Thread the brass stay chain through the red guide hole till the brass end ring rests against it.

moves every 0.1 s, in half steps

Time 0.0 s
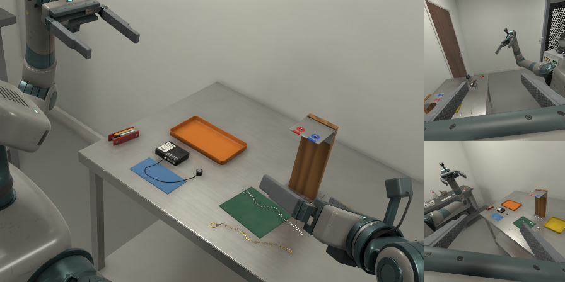C535 R551629403469536588591539516128e564684314 L459619501576519437437498423128e395689554

R496498499 L497498500
L501506498500498500500
L508520499500496503500
L523546501502492507500
L540572502502486510500
L554598504504480514500
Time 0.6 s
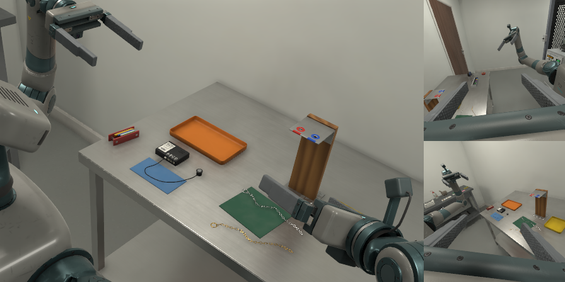C535 R551629403469536588591539516128e564684314 L463625501578521441440497420128e393693554

L564614505505478515500
L569624506506476518500e489564485
L571628506506476518491e494564482
L571628506504474517500e498562480
L571628506506474518481
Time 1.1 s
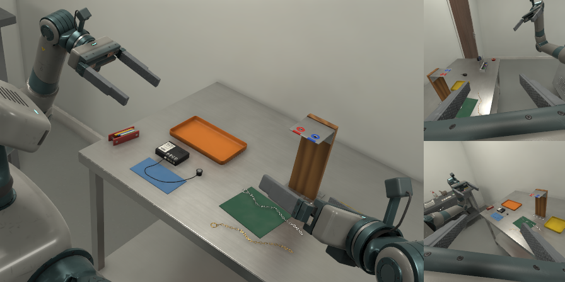C535 R551629403469536588591539516128e564684314 L478650503583532455454493411119e391705551

L569628506506474518500
L569628506506474518488
L569628506506474518500
L570628507506474518488
L570628507506474518500e530560471
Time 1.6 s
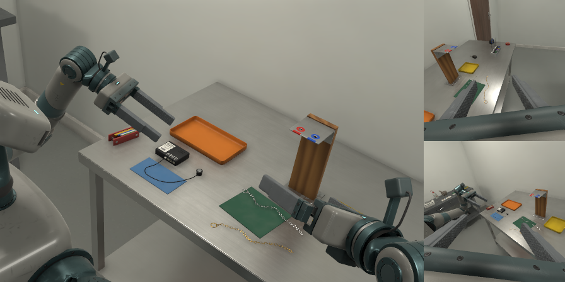C535 R551629403469536588591539516128e564684314 L493676504585544471472492404083e392716546

L569628506506474518488
R497498500 L567628504506474518500
L567628507506474518489
L567628507506474518500
L567628507506474518488
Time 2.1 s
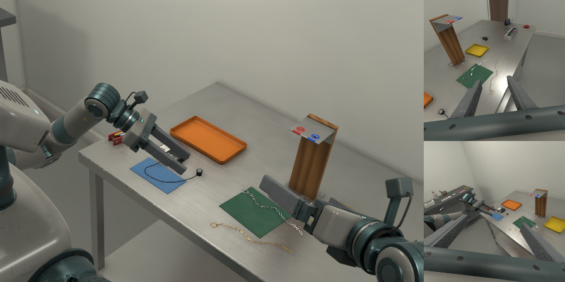C535 R551629403469536588591539516128e564684314 L507703505582556488491493401060e400727539

L567628507506474518500
L566628506507474516500
L566626506507474516500
L566624506504474517500
L560612506505476515500
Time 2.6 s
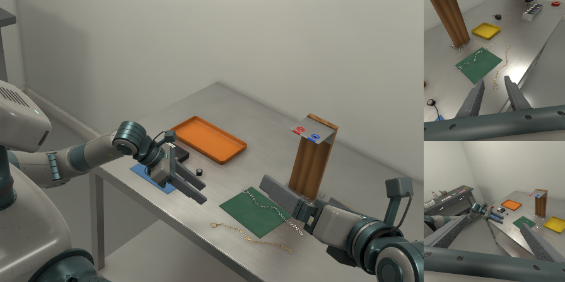C535 R551629403469536588591539516128e564684314 L521729507575565505509497400049e409738530

L551600504504480514497
L539578504504484511500
L526554504502488507500
L516532503502492504500
hold
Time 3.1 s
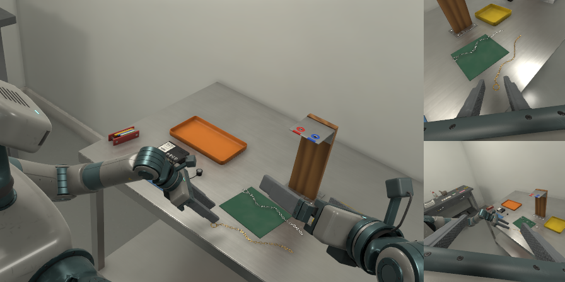C535 R551629403469536588591539516128e564684314 L530745507569571514520500402046e416743523

L502504501
hold
hold
L497498500
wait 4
L497496500
L494496500
hold
hold
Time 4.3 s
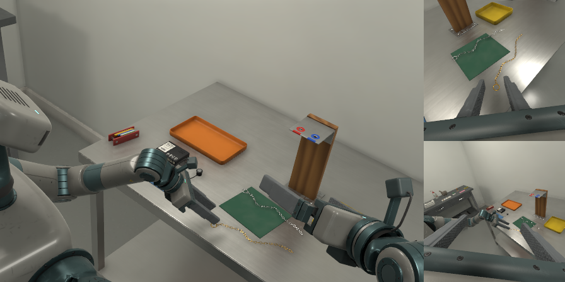C535 R551629403469536588591539516128e564684314 L530745507569571515521500402046e416743522

L497498500
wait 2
L503504500500500500491
L506512500
L510522501
L513528500
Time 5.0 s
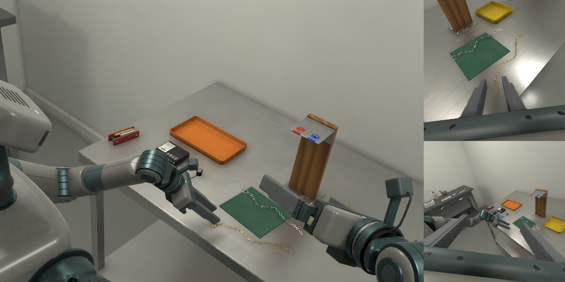C535 R551629403469536588591539516128e564684314 L531747508569571515521500402037e416744522

L512530502
L507528501
L503524500
L500520500
L498514499
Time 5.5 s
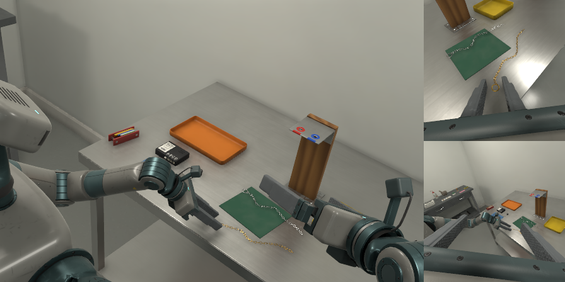C535 R551629403469536588591539516128e564684314 L533753508569571515521500402037e415746520

L498508499
hold
L497500500
hold
hold
L497500500500500500497
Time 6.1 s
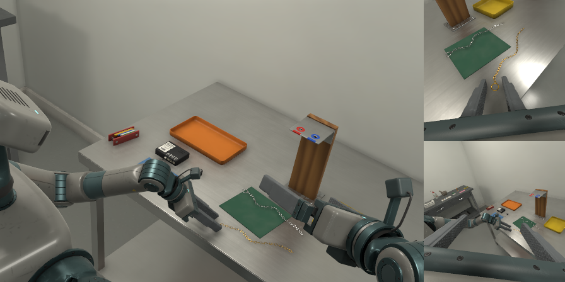C535 R551629403469536588591539516128e564684314 L533754508569571515521500402036e415746520

hold
L499500502500500500497
hold
L499500502500498500497
hold
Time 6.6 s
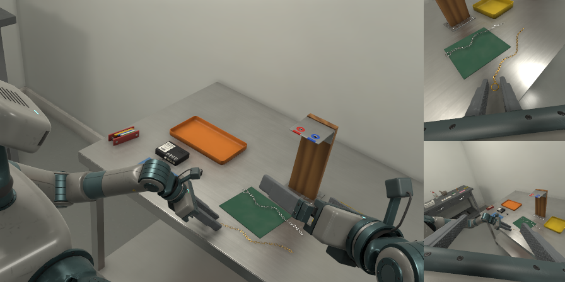C535 R551629403469536588591539516128e564684314 L533754508569571515521500402028e415746520

L497500500500500500497
hold
L497500500500500500497
hold
L497500500500500500497
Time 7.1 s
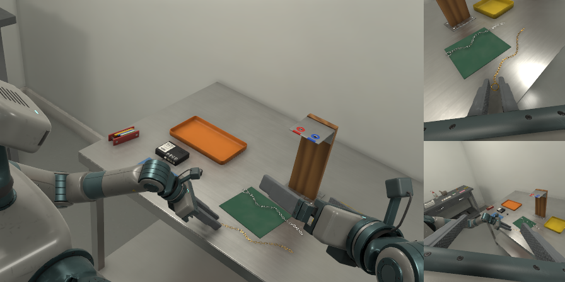C535 R551629403469536588591539516128e564684314 L533754508569571515521500402020e415747520

hold
L499500502500500500497
hold
L499500502502500501497
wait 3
R497496500 L497498500
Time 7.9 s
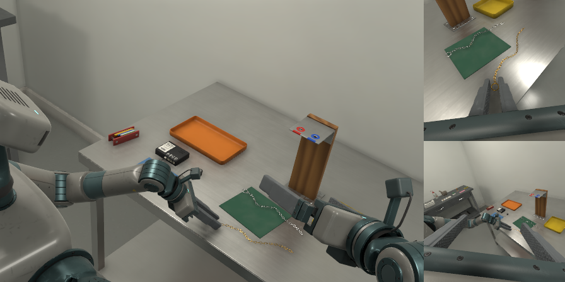C535 R551629403469536588591539516128e564684314 L533754508569571515521500402019e415746520

R497488500e502492501 L497490500e503492497
R497476500e502480501 L497478500e503480497
R496462499e500466503 L498462499e503464497
R496448499e500452500 L498448499e504452498
R496436499e500438497 L498436499e507444501
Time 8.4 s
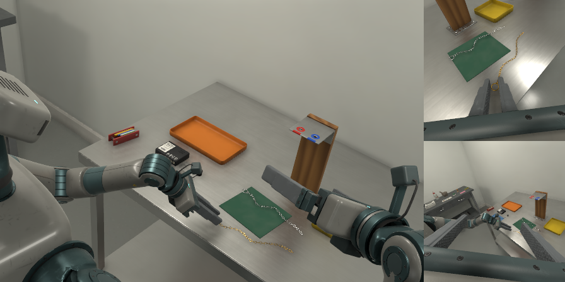C535 R551623403469536588591539516128e564679314 L533748508569571515521501402019e415742519

R496434499e500436497 L497434500e507442501
R496434499e501436498 L497434500e506442502
R494442500e502446501 L497442500e503444500
R496444502e500448503 L497444500e503444500
R496444502e500448503 L497444500e501444498
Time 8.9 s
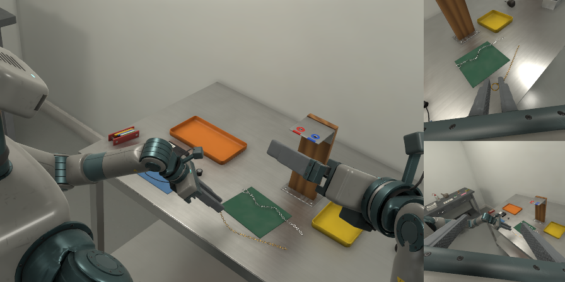C535 R551611403469536588591539516128e564666313 L533736508569571515521501402019e415730520

R497442500e500446503 L497442500e501444498
R496440499e502444501 L497440500e503442500
R496440499e502444501 L498440499e503444500
R496444499e500448503 L498444499e503444500
R497444500e500448503 L498446499e501446498
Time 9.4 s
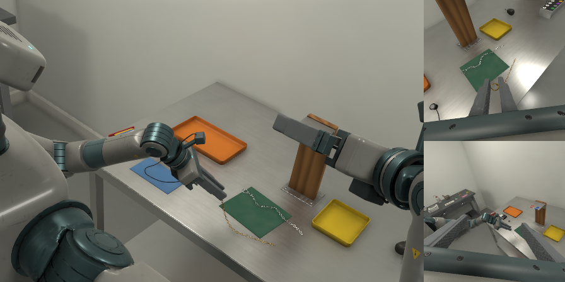C535 R551599403469536588591539516128e564654313 L533724508569571515521501402019e416719520

R497444500e500450503 L497446500e501446498
R496442502e502446501 L497442500e503444500
R494444500e500448503 L497444500e500444500
R494442500e500446503 L497442500e500442500
R496440499e502444501 L497440500e501442498
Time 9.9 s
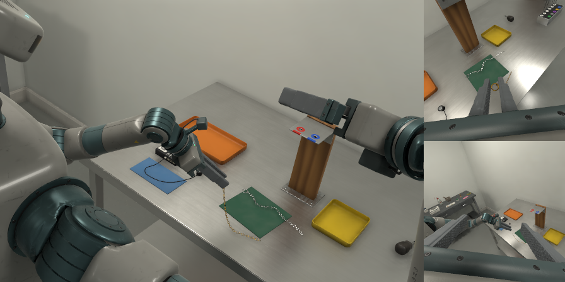C535 R551588403469536588591539516128e564643313 L533713508569571515521501402019e415708520

R496440499e500444503 L497440500e501442498
R496448499e502452504 L497446500e500444497
R496460499e502466507 L497460500e497454497
R496474502 L497474500e497470497
Le498486499
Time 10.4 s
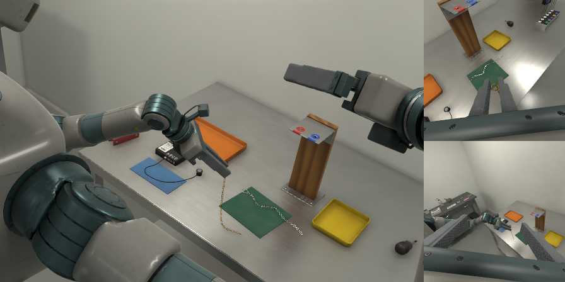C535 R551580403469536588591539516128e564634314 L533705508569571515521501402019e415697519

L497494500498500499500
hold
hold
hold
R496498499 L502486501
L507476504
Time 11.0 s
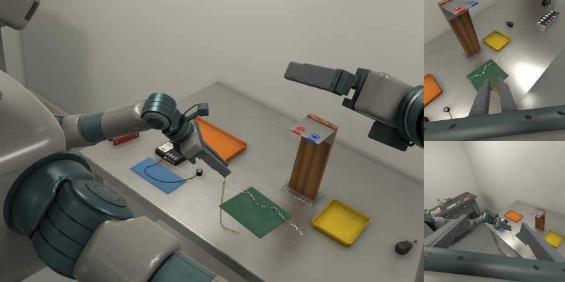C535 R551579403469536588591539516128e564634314 L533704508569571515521500402019e415697519

L518460510499500502500
L524452515
L526448519497500500500
L527448520
L527444520
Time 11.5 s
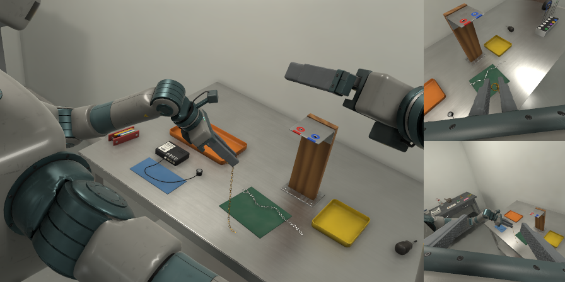C535 R552580403469536588591539516128e564634314 L538696511569572514521499402019e421691522

L532436522498500499500
L536424523497500500500
L542412528
L545394530496500499500
L547382532
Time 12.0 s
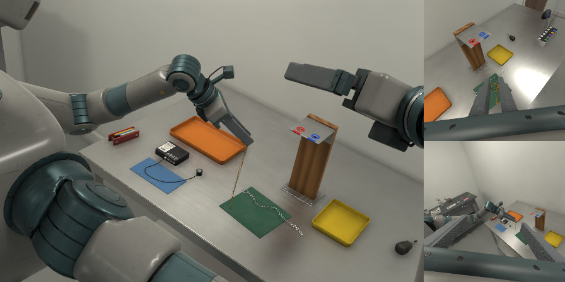C535 R551580403469536588591539516128e564634314 L546681516569572512521497402019e432681525

L547372532
L545366530498500499500
L544364529
L544364529498498499500e568394503
L542364528e565394498
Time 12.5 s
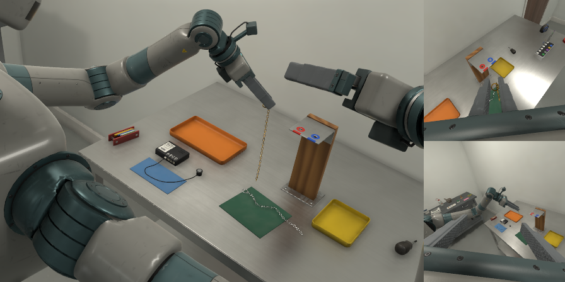C535 R551579403469536588591539516128e564634314 L556655522569572511521495402019e445660528

L540364527498500499500e562388495
L538364527498500499500e556386493
L538368527498500499500
L538376527
L538388527498500499500
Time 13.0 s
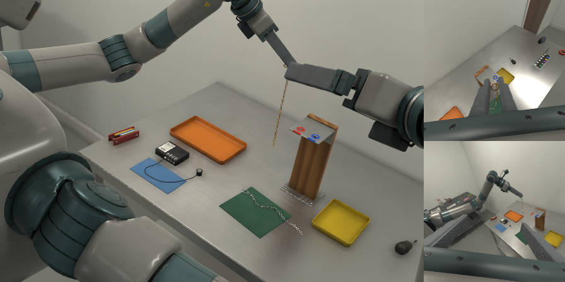C535 R551579403469536588591539516128e564634314 L565628528569572510521494402019e456637527

L541412529
L545436530
L548466533
L550484534500498497500
L545500533
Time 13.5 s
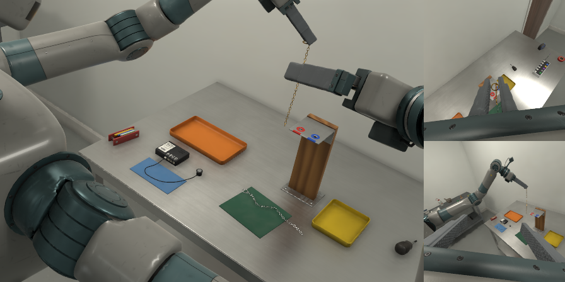C535 R551579403469536588591539516128e564634314 L575616534568572509520493402019e463621523

L542506531
L536508525
L529508522
L521506515
L515504513
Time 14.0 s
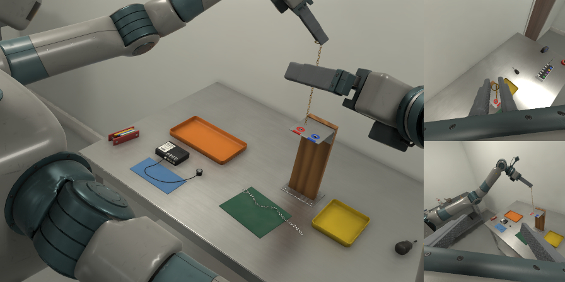C535 R551579403469536588591539516128e564634314 L583618539569572509521493402019e466616518

hold
L502500504500500500500
L497498500
hold
hold
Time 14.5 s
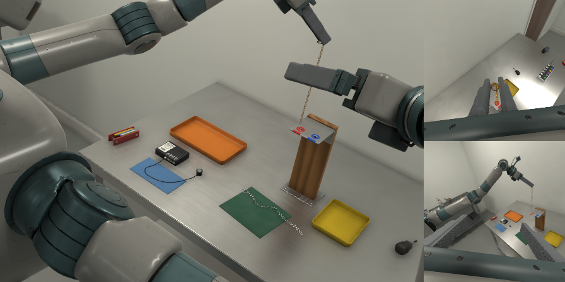C535 R551579403469536588591539516128e564634314 L585618540569572509521493402019e467614517

hold
hold
hold
L493498499
hold
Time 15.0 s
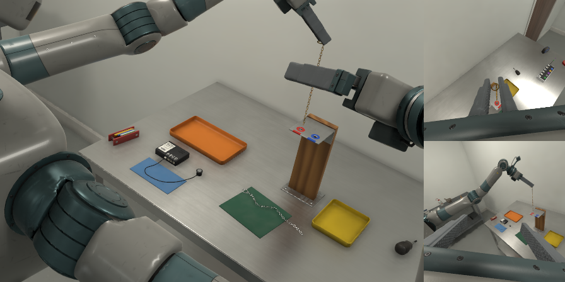C535 R551579403469536588591539516128e564634314 L585618540569572509521493402019e467614517

hold
hold
hold
hold
hold
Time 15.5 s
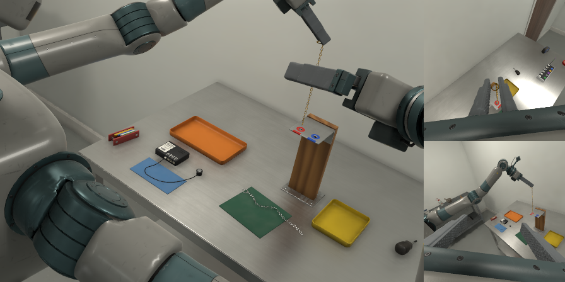C535 R551579403469536588591539516128e564634314 L584618540569572509521493402019e467615517

hold
hold
hold
hold
hold
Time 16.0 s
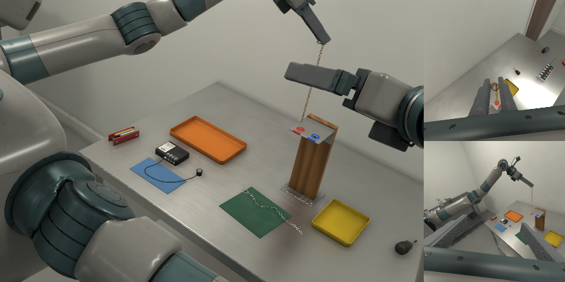C535 R551579403469536588591539516128e564634314 L584618540569572509521493402019e467615517

hold
hold
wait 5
L496500499
L496504499
L496510499
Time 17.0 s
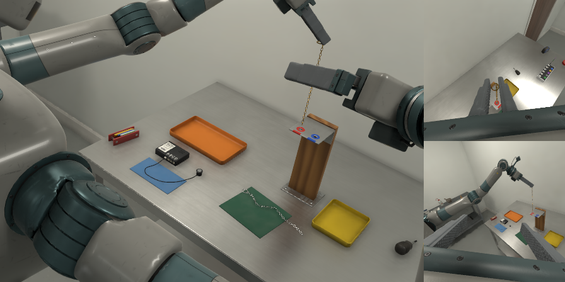C535 R551579403469536588591539516128e564634314 L585618540569572509521493402019e467615517

L497514500
L497520500
L496524499
L496526499
L494526500e503526497
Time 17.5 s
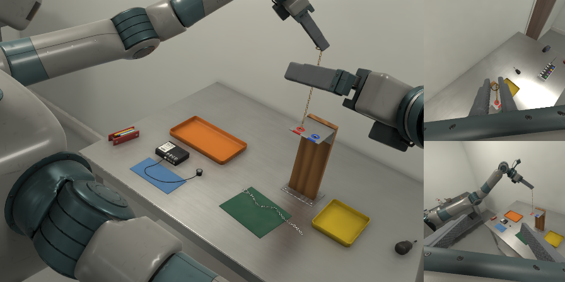C535 R551579403469536588591539516128e564634314 L585623540569572510521493402019e466618518

L494528500
L496526499
L496518499
hold
hold
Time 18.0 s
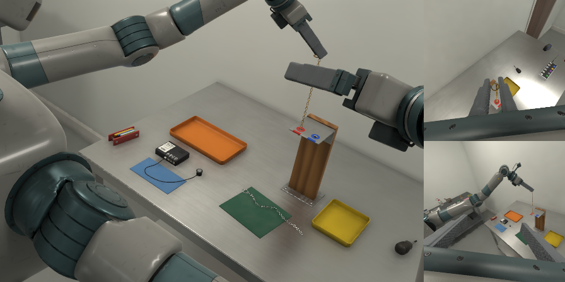C535 R551579403469536588591539516128e564634314 L585628540569572509521493402019e466623519

hold
hold
L496498499
hold
hold
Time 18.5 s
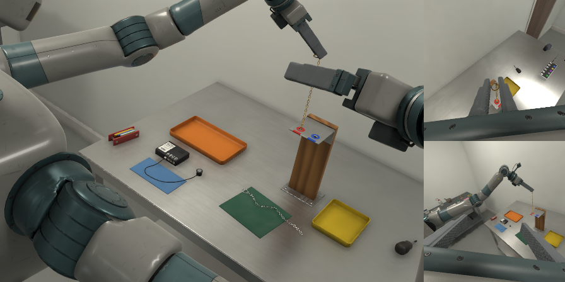C535 R551579403469536588591539516128e564634314 L585628540569572509521493402019e466623519

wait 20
L496508499
L496520499
L496544499
L494564500503500500500
L494592500
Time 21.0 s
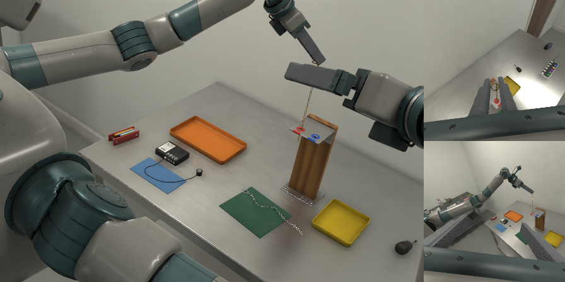C535 R551579403469536588591539516128e564634314 L585634540569572510521493402019e465628519

L496608499504500498500
L497620497504500501500e487588494
L496624499506502500500
L496620499
L496616499503500500500
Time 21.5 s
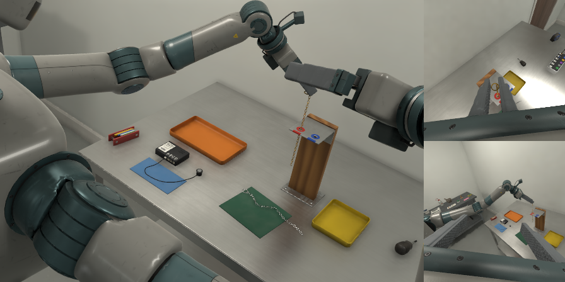C535 R551579403469536588591539516128e564634314 L585657540569572512521496402019e462645520

L496604499503500500500
L497594497504500501500
L497580497
L496568499503500500500
L496556499
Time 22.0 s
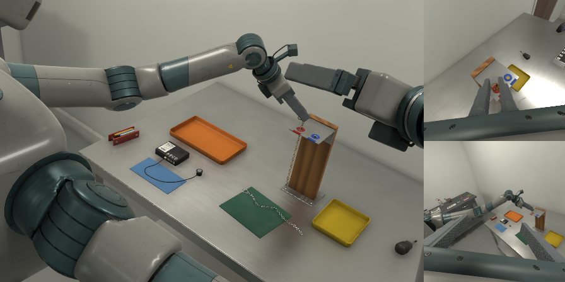C535 R551579403469536588591539516128e564634314 L585677540568572513521499402019e459656519

L494544500501500498500
L496530499
L494520500
L497508500
hold
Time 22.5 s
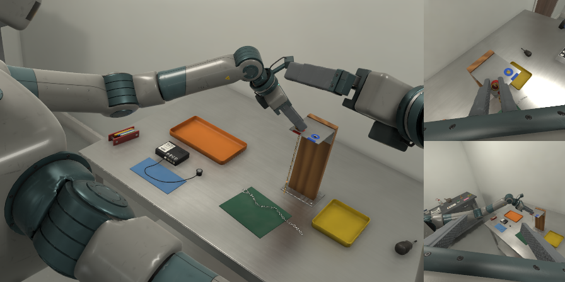C535 R551579403469536588591539516128e564634314 L585684540569571514521499402019e457660518

hold
hold
L496498499
hold
hold
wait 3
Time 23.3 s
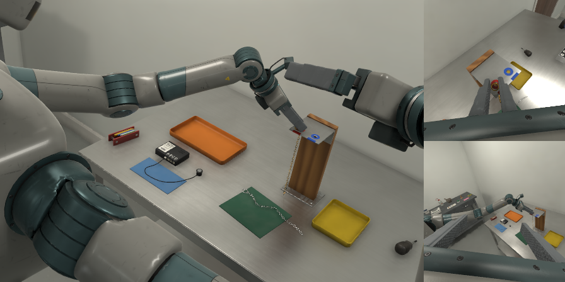C535 R551579403469536588591539516128e564634314 L585684540569571514521499402019e457661518

hold
hold
L497498500502500501521
hold
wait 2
L496496499500500500530
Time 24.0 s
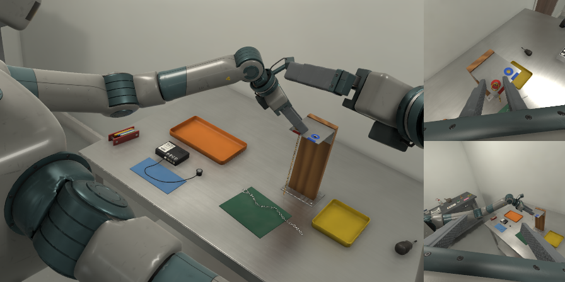C535 R551579403469536588591539516128e564634314 L585684540568572514521500402040e457660518

L491490498
L484480497e497502500
L471460494
L457440492
L444420489
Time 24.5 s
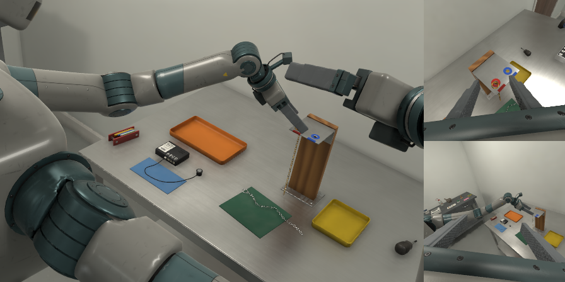C535 R552580403469536588591539516128e564634314 L581679539568572514521500402070e455661519

L435406487
L435406487
L441412486
L452432488
L465450491
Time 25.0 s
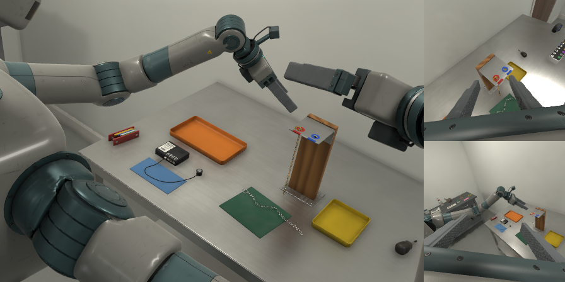C535 R551579403469536588591539517128e564634314 L570662536568571515521500402070e450657526

L477472496
L488484498
hold
hold
hold
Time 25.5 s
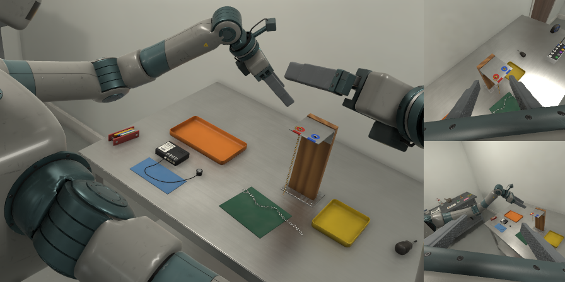C535 R551579403469536588591539516128e564634314 L567659536568572514521500402070e449656528

hold
hold
hold
hold
hold
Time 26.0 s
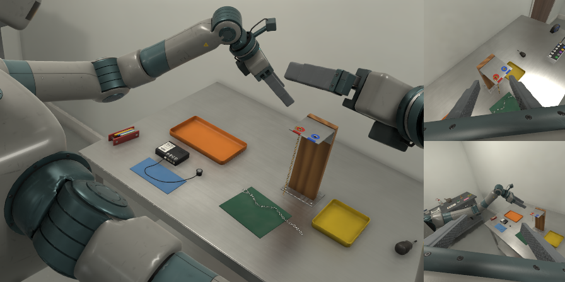C535 R551579403469536588591539516128e564634314 L567659536568572514521500402070e449656527

hold
hold
hold
hold
hold
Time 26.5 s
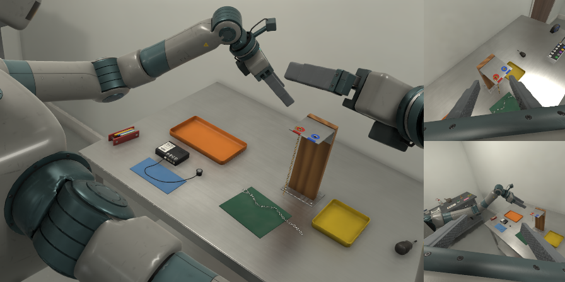C535 R551579403469536588591539516128e564634314 L567659536568572514521500402070e449656527

done
